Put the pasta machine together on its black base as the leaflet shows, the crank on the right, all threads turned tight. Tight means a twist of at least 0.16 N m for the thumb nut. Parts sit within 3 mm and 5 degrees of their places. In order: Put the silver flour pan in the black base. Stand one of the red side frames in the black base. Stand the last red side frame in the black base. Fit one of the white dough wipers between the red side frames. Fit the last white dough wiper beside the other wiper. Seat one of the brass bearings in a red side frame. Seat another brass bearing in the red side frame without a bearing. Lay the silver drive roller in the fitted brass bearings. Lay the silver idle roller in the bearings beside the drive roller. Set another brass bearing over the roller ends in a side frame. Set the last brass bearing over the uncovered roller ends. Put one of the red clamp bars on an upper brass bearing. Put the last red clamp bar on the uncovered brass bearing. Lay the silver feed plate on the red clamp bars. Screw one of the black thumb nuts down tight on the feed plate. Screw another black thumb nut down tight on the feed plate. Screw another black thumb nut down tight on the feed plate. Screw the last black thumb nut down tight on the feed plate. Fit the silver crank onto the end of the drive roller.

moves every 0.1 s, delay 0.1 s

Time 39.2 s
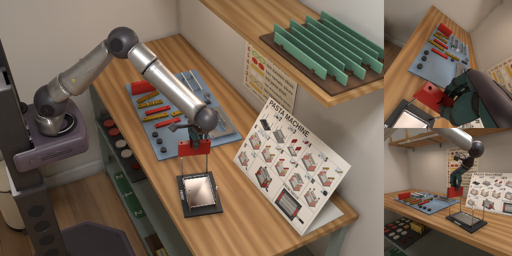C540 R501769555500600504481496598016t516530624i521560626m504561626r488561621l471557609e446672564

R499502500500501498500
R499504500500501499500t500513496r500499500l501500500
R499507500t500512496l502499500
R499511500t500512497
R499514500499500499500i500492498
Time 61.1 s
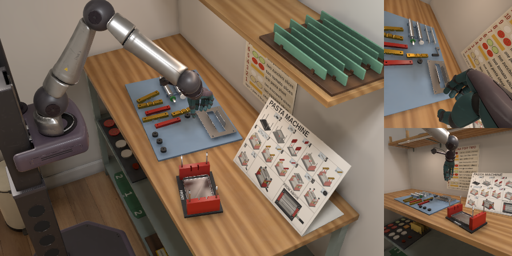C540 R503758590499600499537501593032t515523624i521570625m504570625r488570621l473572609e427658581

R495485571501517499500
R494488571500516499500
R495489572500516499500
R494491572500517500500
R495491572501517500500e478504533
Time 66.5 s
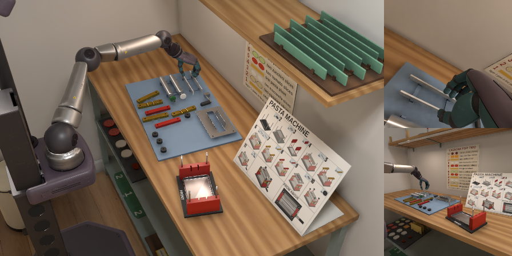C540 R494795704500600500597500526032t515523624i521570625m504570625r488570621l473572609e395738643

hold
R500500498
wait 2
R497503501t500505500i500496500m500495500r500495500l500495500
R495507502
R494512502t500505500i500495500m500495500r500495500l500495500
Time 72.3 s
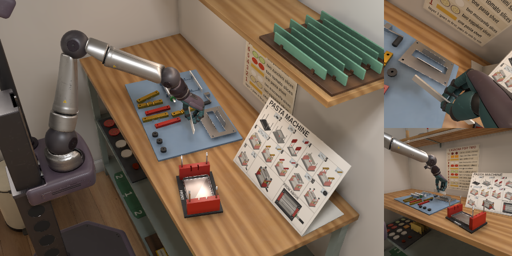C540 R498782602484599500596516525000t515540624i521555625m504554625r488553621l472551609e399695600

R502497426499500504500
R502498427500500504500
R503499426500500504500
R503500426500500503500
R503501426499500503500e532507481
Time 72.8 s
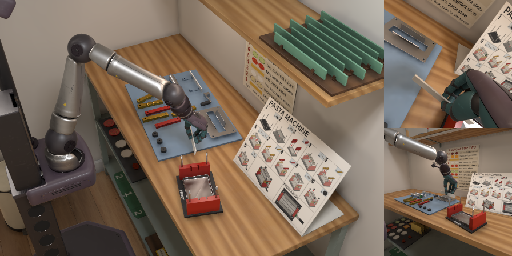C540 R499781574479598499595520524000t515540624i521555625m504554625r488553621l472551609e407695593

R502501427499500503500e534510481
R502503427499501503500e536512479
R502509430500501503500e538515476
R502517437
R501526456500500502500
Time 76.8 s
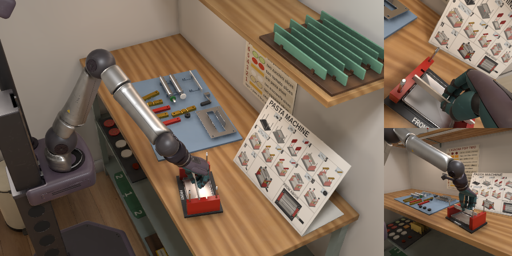C540 R501795533496600500596504527000t515540624i521555625m504554625r488553621l472551609e422697574

R496500499i500494499m500498500
hold
hold
hold
R499506499501500500500
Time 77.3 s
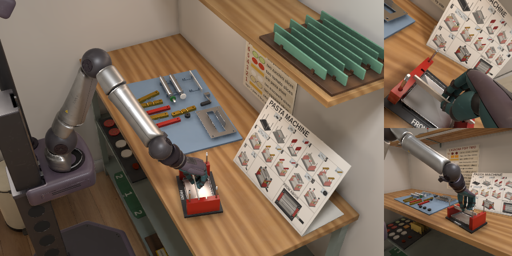C540 R501795533502600500596498527000t515540624i522555626m504554626r488553621l472551609e421696573

R499511499
R499511500501501501500
R499506500
hold
R499500500
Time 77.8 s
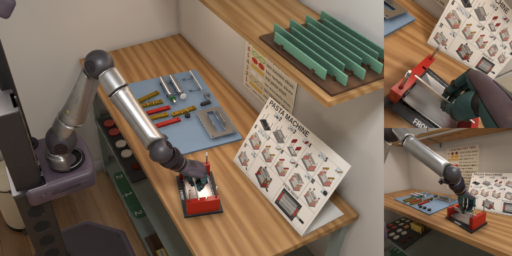C540 R501798533501600501596498526000t515540624i522555626m504554626r488553621l472551609e423697572

hold
hold
Rt500505499i499497499m500499500
Rt500501500i500501500m500499500r500500501
Rt500498500i500502500m500502500r500502500l500502500
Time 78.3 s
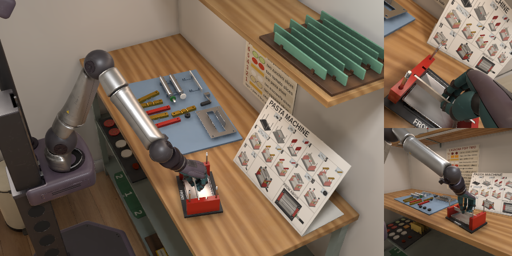C540 R501798533501600501596499526000t515539624i521555626m504554626r488553621l472551609e423698573

Rt500496500i500504500m500505500r500505500l500505500
Rt500493500i500507500m500508500r500507500l500512500
Rt500495500i500505500m500506500r500506500l500509500
Ri500502500m500503499r500504500l500507500
Rm500500499
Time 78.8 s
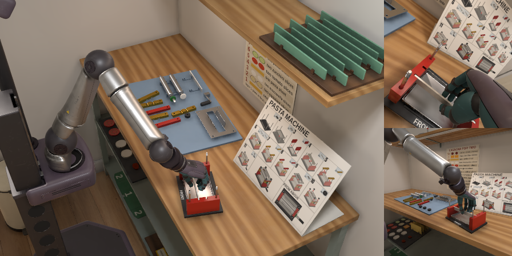C540 R501799533501600501596499527014t515533624i521562626m504562626r488560621l472562609e423698573

hold
R499498500
hold
hold
R499495500
R499488500
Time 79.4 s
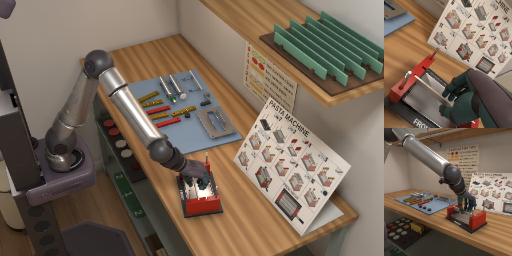C540 R501798533501600501596499526014t516532624i521562626m504562625r488562621l472564609e423697573

R499473502
R499456505
R499447516
R500449533
R500461550e462487516
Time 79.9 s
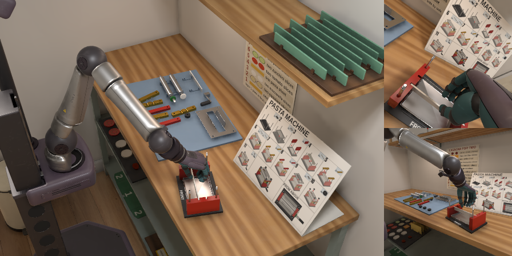C540 R501787535501600501596498526014t516532624i521562626m504562625r488562621l472564609e416694574

R501477563
R501490569
R501496573
R501498573
R501498574
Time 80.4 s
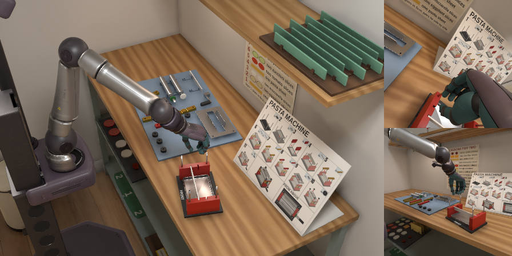C540 R501777559501600501596499526014t516532624i521562626m504562625r488562621l472564609e401689580

R501499573e486501519
R501500573e490504524
R501500573
R501500573
R501500574
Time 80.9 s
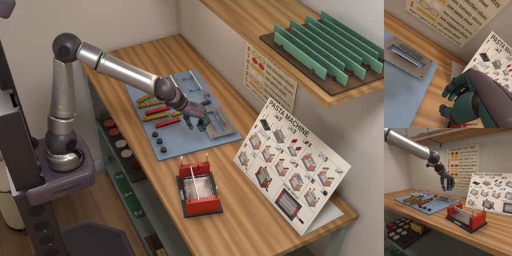C540 R502776593501600501596499526014t516532624i521562626m504562625r488562621l472564609e395691590

R501501573500500500500
R501501573e497516540
R500502573e497519543
R500502573e497522543
R501502573e498524542
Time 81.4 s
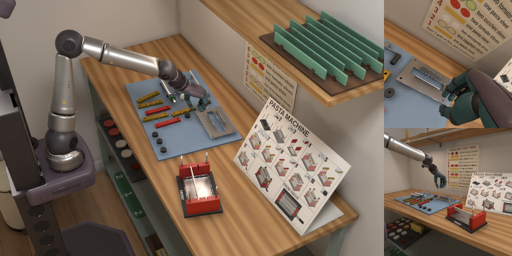C540 R502777624501600501596499526014t516532624i521562626m504562625r488562621l472564609e393697606

R501503572e500527541
R501504572e501529541
R501505572
R501504572
R502504572500500500500
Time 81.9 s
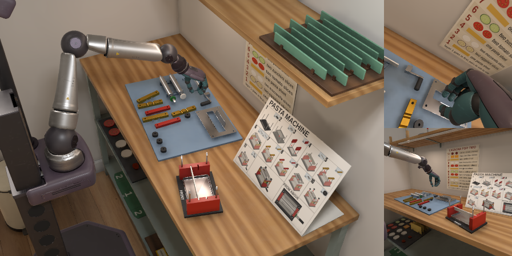C540 R503779655501600501596499526014t516532624i521562626m504562625r488562621l472564609e393709623

R501504572
R501505572
R501504572
R502506571
R502509571e530550522
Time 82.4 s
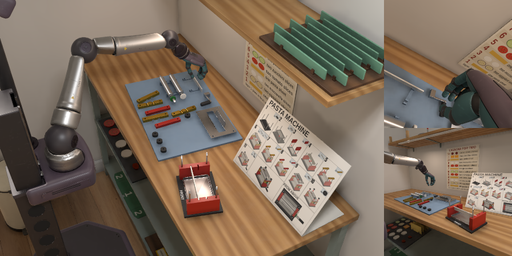C540 R503781685500600500596500526014t516532624i521562626m504562625r488562621l472564609e399725635

R501521564e531552519
R500537552e527551517
R499546534
R499546518
R499534507
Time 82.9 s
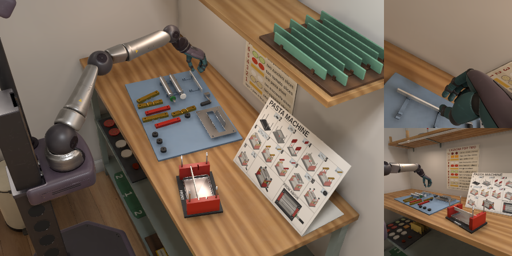C540 R504793708500600500596500526014t516532624i521562626m504562625r488562621l472564609e408743642

hold
hold
hold
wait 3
R500499497
hold
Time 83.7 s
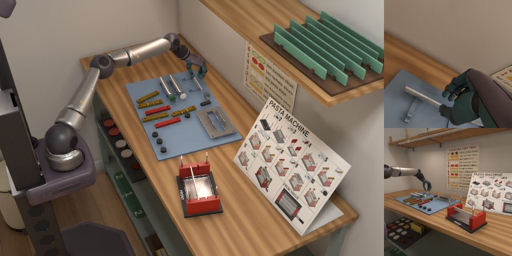C540 R503800709501600500596499526014t516532624i521562626m504562625r488562621l472564609e408745642

hold
hold
hold
R498506500
R497514500
R497520501
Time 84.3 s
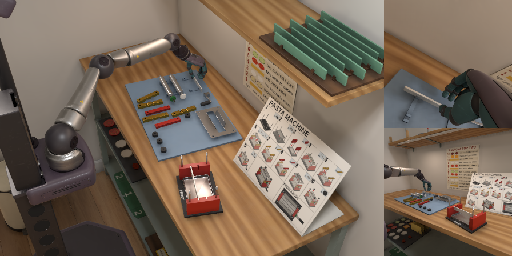C540 R503801709501600500596499526014t516532624i521562626m504562625r488562621l472564609e408746643

R498520500
R499514499
hold
hold
hold
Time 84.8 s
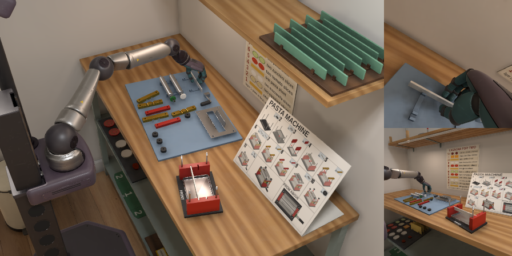C540 R503808709500600500596499526014t516532624i521562626m504562625r488562621l472564609e407748644

hold
Rt499504500i500494499m500495500r500496500l500495500
hold
Rt500504500i500494500m500495500r500496500l500495500
Rt500504500i500496500m500495500r500495500l500495500
Rt500504500i500495500m500499500l500495500
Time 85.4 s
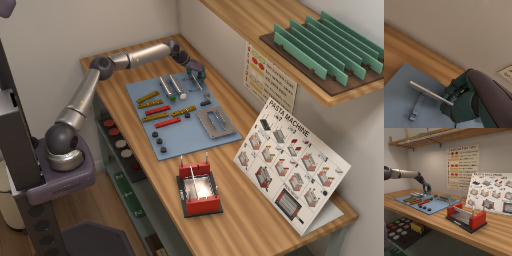C540 R503808709501600500596499526003t515537624i521555626m504556626r488557622l472557609e407748644

Rt500504500i499500500m500501500r500501500l500496500
R499495498t500502499i499498499m500498499r500499499l500495500
R499487498t501506498i499496498m500496499r500498499
R500477499t501510496i500493497m500495498
R500469499
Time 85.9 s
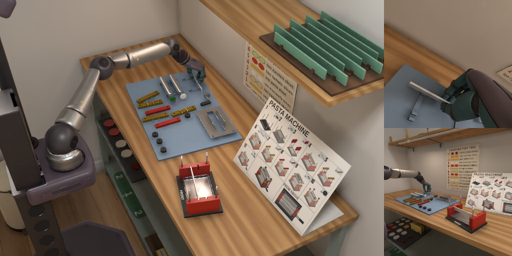C540 R503804709501600500596499527000t515539624i521554625m504555625r488556621l472551609e407746643

R500472498t501511497i500493498
R500481498t501510497
hold
hold
hold
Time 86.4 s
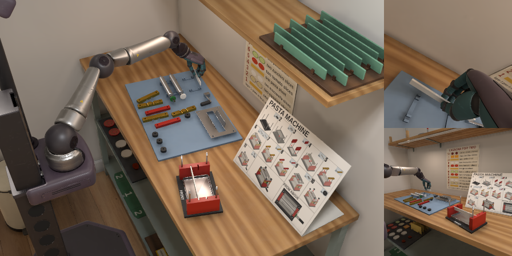C540 R503798709501600500596499526000t515540624i522554626m504555625r488555621l472551609e408744642

R499496488
R500493476500501501500
R500488458500501502500e483472494
R501485444500501503500e482465490
R501483434500501503500
R501483430500501504500
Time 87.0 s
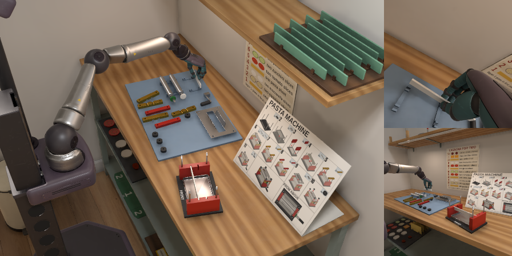C540 R504794696498600500597501526000t515540624i522554626m504555625r488555621l472551609e402732639

R501483429500501504500
R501483429499501504500
R501482429499501503500e496465473
R501482429499501504500e498468472
R501482429500501504500e500470471
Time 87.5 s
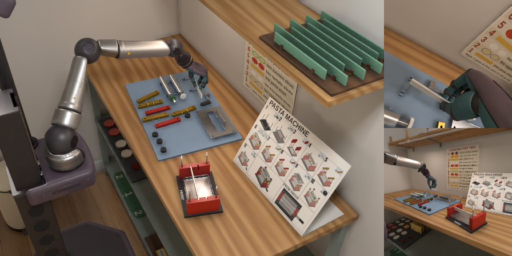C540 R504787667493600500597506524000t515540624i522554626m504555625r488555621l472551609e399716628

R502482429500501504500
R501483429500501504500
R501484429
R501485428500501503500
R501487428499501504500e506481470
